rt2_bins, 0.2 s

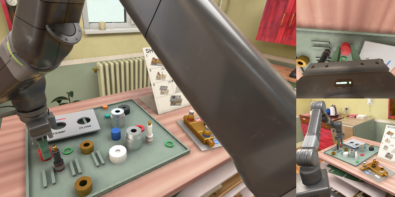R 360 558 34, 0 0 -100, 75 67 0, 32. Base. Camera -36 252 418, 89 1 -45, 3 -100 3

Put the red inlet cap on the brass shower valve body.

0 129 126 142 127 128 129 198 128 128 128
